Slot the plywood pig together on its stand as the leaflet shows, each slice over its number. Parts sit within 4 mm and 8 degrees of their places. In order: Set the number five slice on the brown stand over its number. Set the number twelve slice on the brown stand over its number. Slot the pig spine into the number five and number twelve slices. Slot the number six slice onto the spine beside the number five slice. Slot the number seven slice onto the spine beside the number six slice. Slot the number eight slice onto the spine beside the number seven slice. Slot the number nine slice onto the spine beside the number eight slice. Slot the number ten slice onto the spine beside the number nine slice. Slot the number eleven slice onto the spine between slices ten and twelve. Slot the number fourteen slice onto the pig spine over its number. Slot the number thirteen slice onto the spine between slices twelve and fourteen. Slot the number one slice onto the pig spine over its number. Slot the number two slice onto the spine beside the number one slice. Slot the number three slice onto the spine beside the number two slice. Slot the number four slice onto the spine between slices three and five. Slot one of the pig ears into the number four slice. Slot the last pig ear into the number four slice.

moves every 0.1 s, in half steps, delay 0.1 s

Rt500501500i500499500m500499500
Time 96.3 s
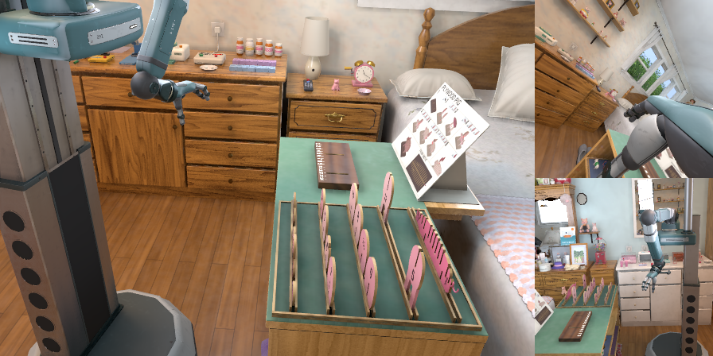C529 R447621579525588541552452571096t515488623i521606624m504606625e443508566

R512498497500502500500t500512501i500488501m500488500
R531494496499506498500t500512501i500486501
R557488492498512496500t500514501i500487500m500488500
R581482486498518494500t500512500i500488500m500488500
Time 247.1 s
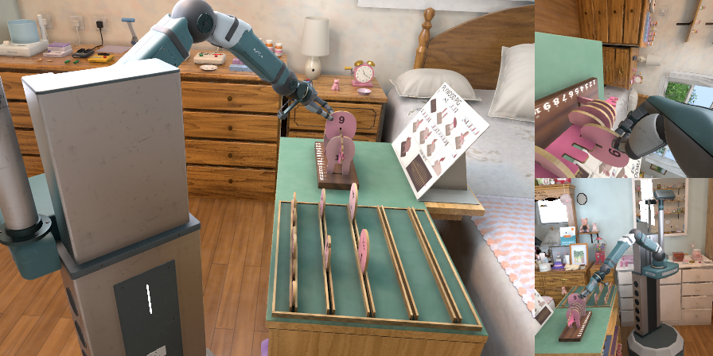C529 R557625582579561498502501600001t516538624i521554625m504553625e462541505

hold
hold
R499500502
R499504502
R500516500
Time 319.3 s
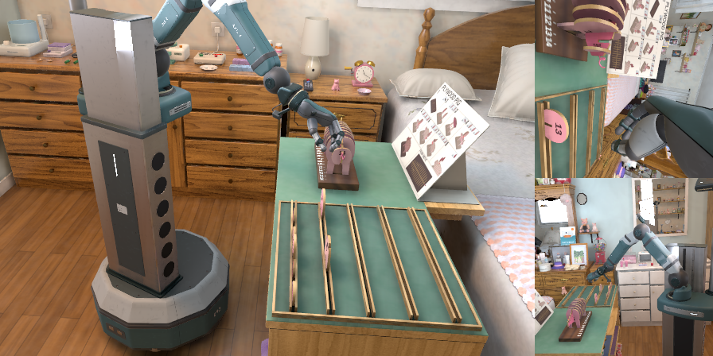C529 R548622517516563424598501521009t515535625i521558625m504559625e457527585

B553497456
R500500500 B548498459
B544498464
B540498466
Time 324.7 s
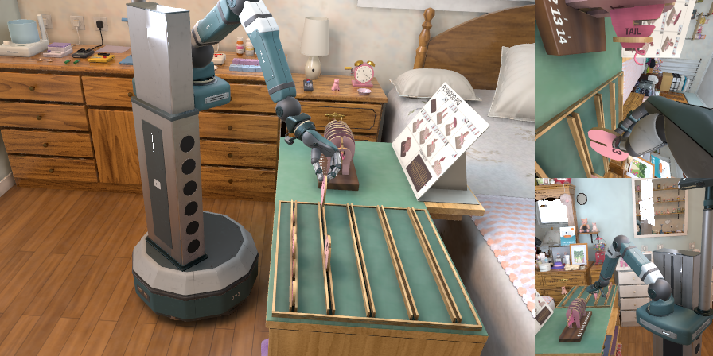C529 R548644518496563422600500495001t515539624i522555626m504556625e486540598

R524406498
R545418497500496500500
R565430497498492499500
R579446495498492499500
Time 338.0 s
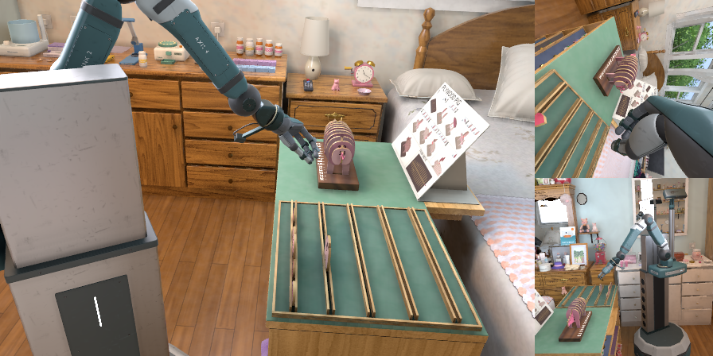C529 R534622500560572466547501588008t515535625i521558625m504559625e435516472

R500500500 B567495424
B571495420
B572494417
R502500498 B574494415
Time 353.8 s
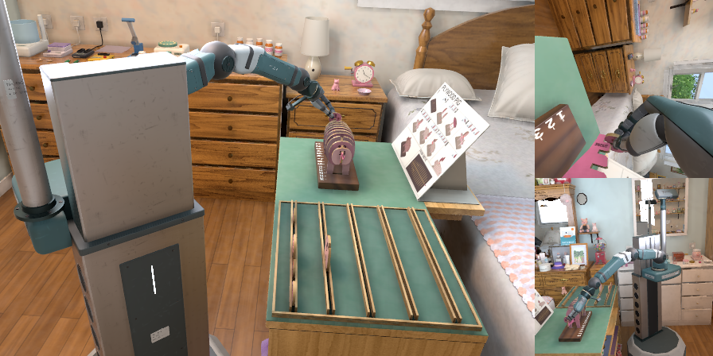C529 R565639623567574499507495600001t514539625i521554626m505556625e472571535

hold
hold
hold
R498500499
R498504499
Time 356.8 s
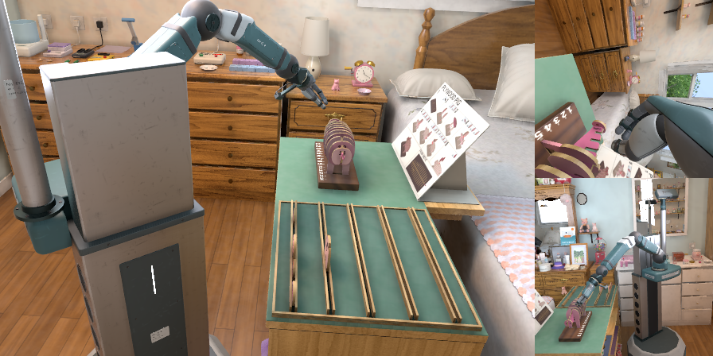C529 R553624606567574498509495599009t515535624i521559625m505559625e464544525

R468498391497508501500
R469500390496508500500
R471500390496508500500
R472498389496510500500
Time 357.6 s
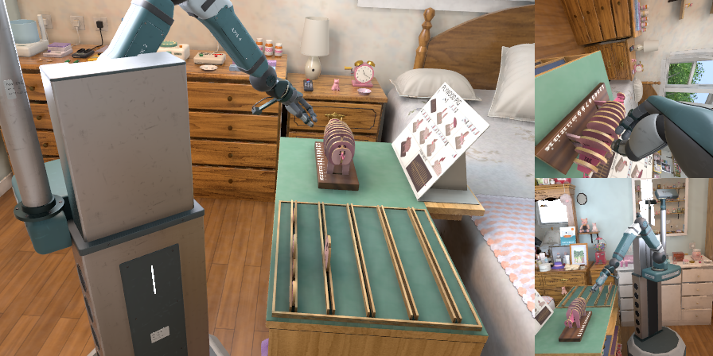C529 R539623562567573487521498598009t515535624i521559625m505559625e451521504

R476496391496512500500
R481496402496512500500
R485498420496510500500
R494500452
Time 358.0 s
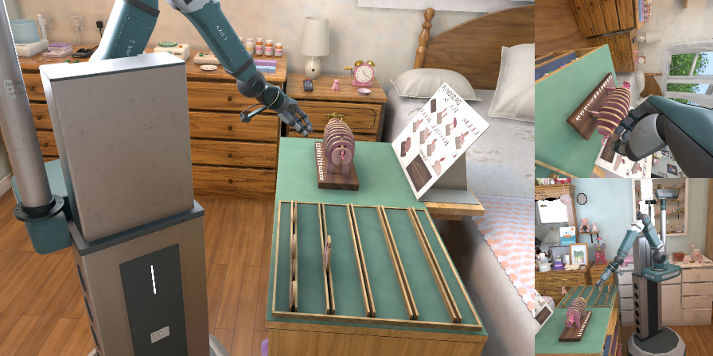C529 R534622541566572480529500596009t515535624i521559625m505559625e445515495

hold
hold
R504500497
hold
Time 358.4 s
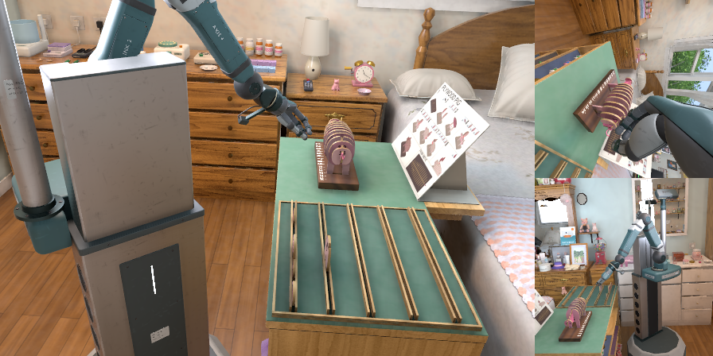C529 R533622537566572478530501595009t515535624i521559625m505559625e443514492

hold
R501500498
R502500496500500500500
hold
hold
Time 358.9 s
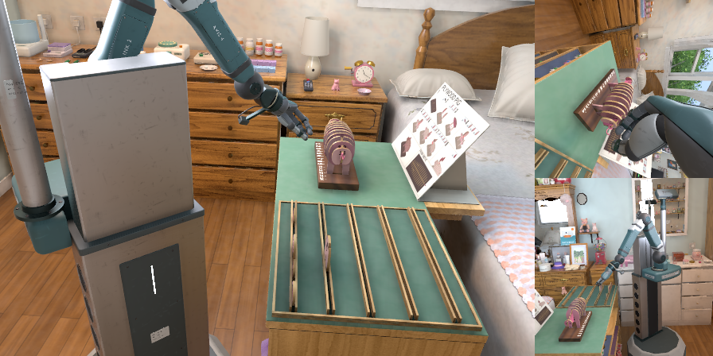C529 R534622536566572478531501595009t515535624i521559625m505559625e443514492

hold
B500500498
B502500493
B505500485
B508500477
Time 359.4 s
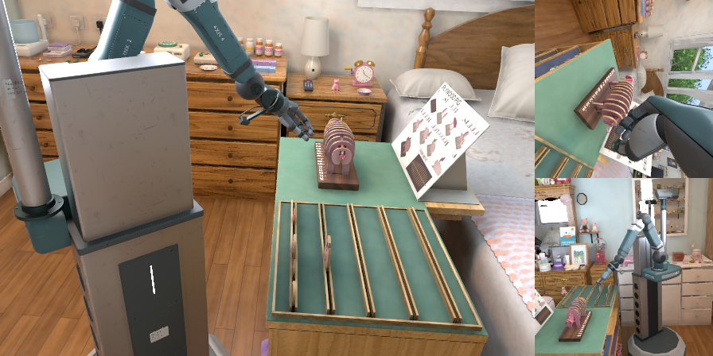C529 R535622535565572477532501595009t515535624i521559625m505559625e443514492

B510500471
B512500464
R501500498 B514499457
B517499449
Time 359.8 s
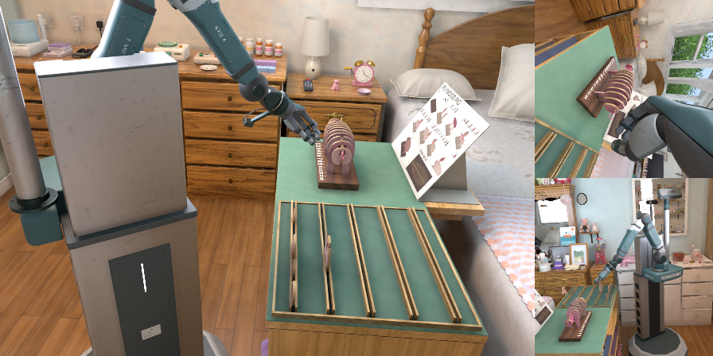C529 R539622527563572470542501591009t515535624i521559625m505559625e444514494

B519499444
R500500500500500500500 B520499439
B522499434
R500500498 B523499428
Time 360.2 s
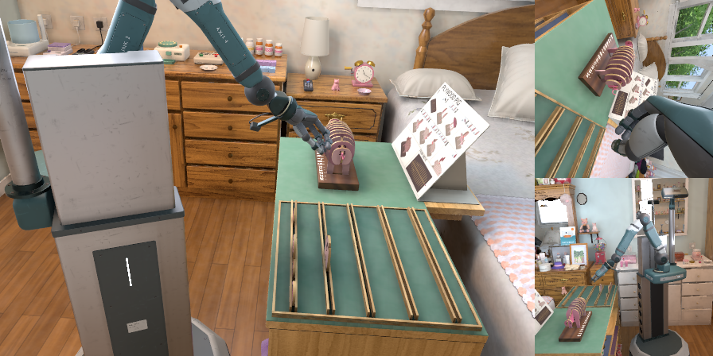C529 R544622512556572459558501582009t515535624i521559625m505559625e445514496

B524498425
B525498422
B526498421
R500500500 B527498420
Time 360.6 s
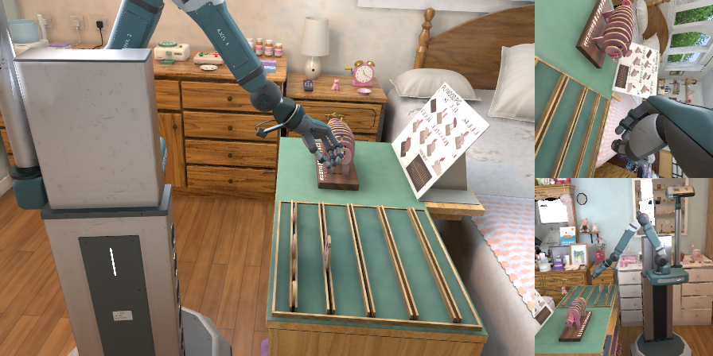C529 R547622491545572447575501566009t515535624i521559625m505559625e447514499

B526498419
B526498419
B526498419
B526498422
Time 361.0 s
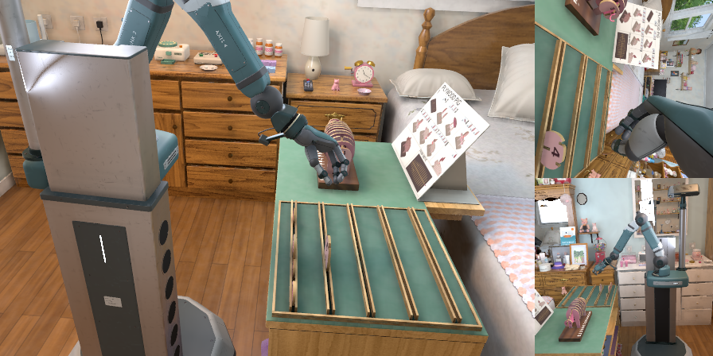C529 R545622469530572437589502545009t515535624i521559625m505559625e449514502

B524498424
B523498427
B522499430
B521499435
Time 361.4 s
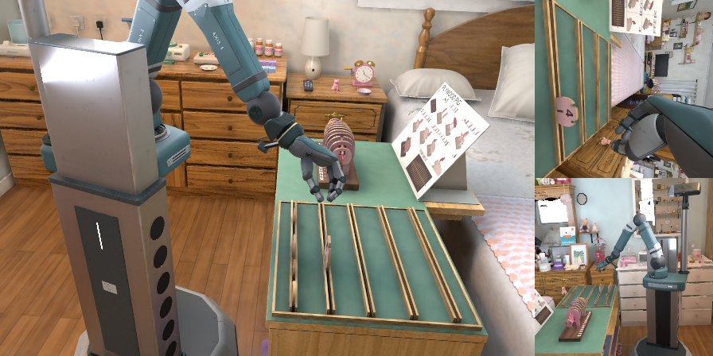C529 R538622450515572432597501523009t515535624i521559625m505559625e453514505

B519499440
B517499445
R500500500 B515499451
B513499458
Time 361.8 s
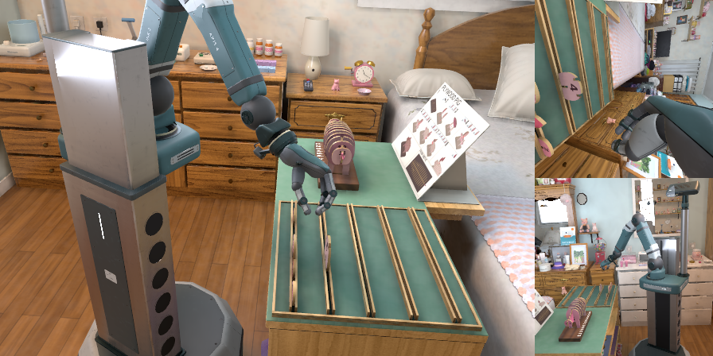C529 R530622438503572431600502506009t515535624i521559625m505559625e455514506

B510499465
R500500500 B508499472
B506499479
B503500488
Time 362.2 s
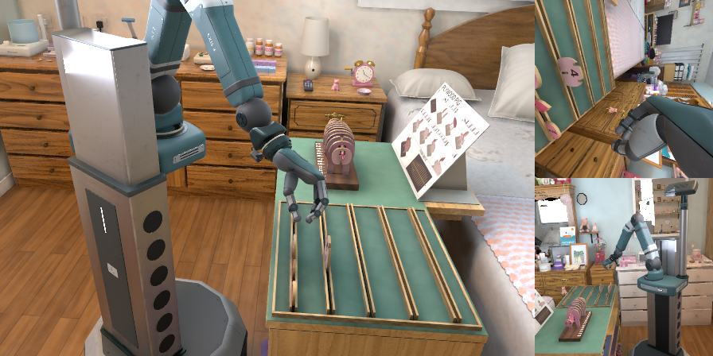C529 R525622432497572431600501497009t515535624i521559625m505559625e457514506

R501500501
hold
hold
hold
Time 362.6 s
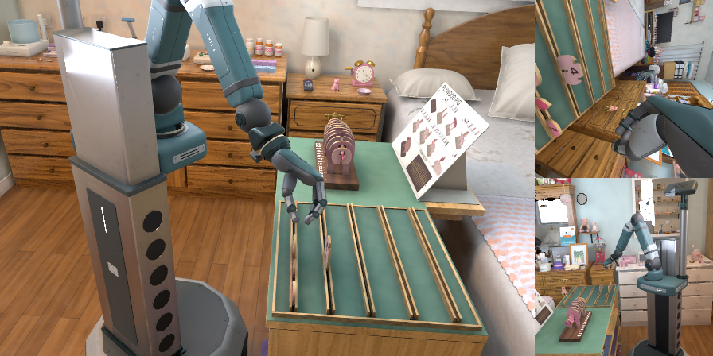C529 R525622431496572431600501496009t515535624i521559625m505559625e457514506

hold
hold
hold
hold
R499526499t500492500i500508500m500508500
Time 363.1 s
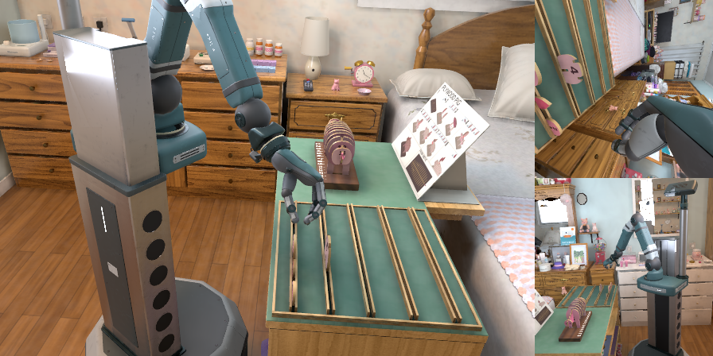C529 R524622431496572431600501496009t515535624i521559625m505559625e457514506

R499554499
R497582497
R497600497500502500500
R494610497
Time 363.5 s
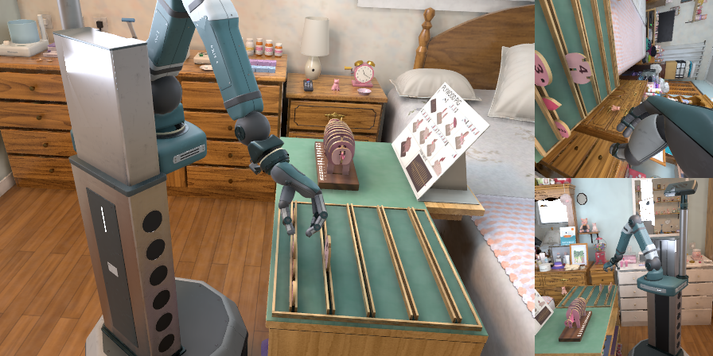C529 R524632430496572431600502496023t515528624i521566625m504566625e463518500

R497606497
R497590500
R499568501
R499538501
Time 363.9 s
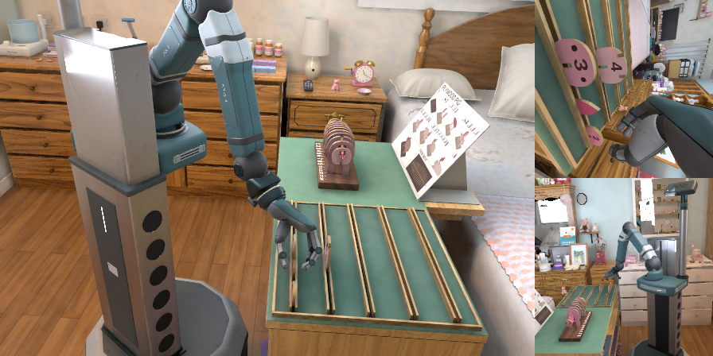C529 R523653430495572431600502495024t515527624i521567625m505567625e474530488

hold
hold
hold
hold
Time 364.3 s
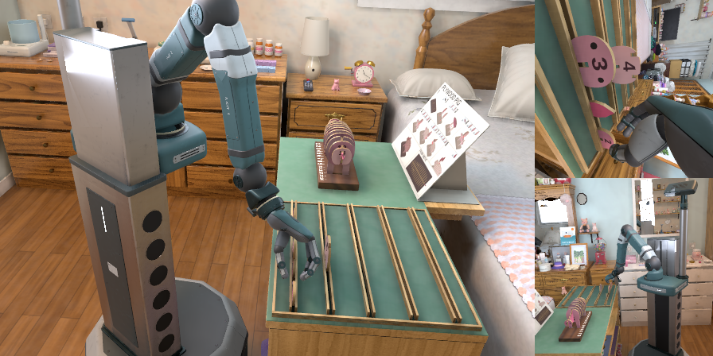C529 R523658430495572431600502495024t515527624i521567625m504567625e477534485

hold
R501500501
R503500503
hold
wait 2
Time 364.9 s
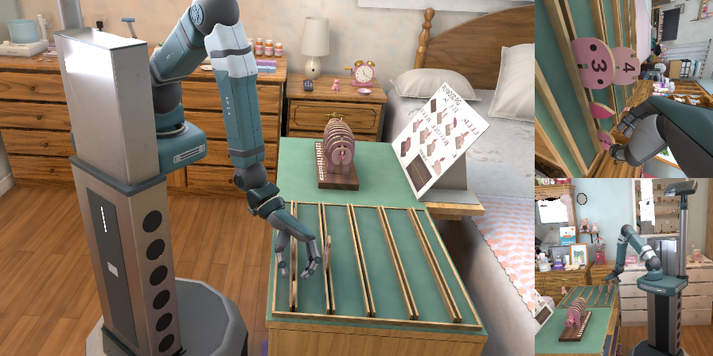C529 R523658430496572431600501495024t515527624i521567625m504567625e477534486

R499514499t500504500i500495500m500495500
R499528499500502497500
R499532499t500504500i500495500m500495500
R500526500t500503500i500495500m500495500
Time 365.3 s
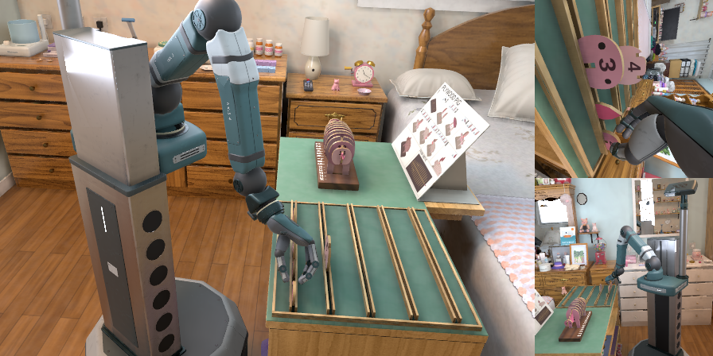C529 R523662430496572431600500494017t515531624i521563625m505563625e478536484

R500514500t500503500i500495500m500495500
Rt500503500i500495500m500495500
Rt500503500i500495500m500495500
Rt500503500i500495500m500495500
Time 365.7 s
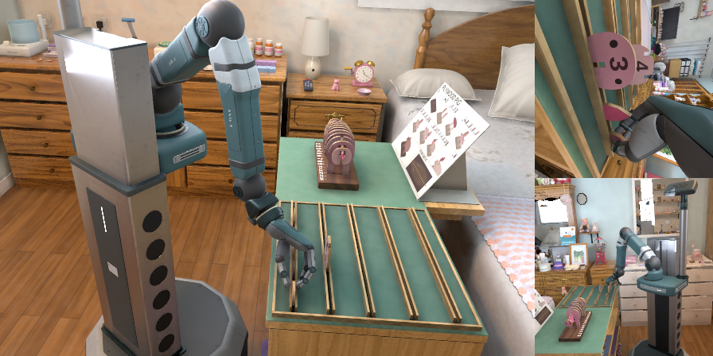C529 R523665430496572431600500494008t515534624i522557626m505557625e480539482

Rt500503501m500495500
Rt500503500i499500499m500500499
Rt500502500i499496499m500498499
Rt500507497i499492497m500496498
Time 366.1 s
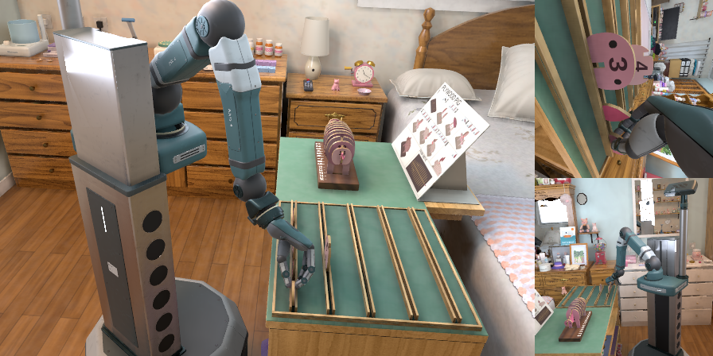C529 R523664430496572431600500494004t515536625i521555626m504555626e480539482

Rt501512495i499488496m500494497
R499498501t501514494i499488495m500494497
R499488501t501514495
R499476501m500494498
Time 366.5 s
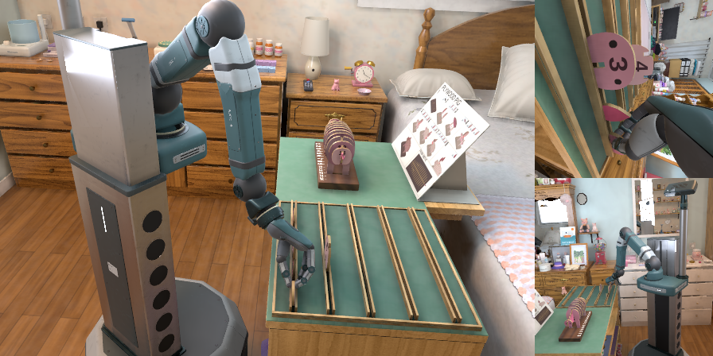C529 R523664430496572431600500494001t515537624i521554626m504554625e480539482

R499458501
R500440500
R500416500
R504402498
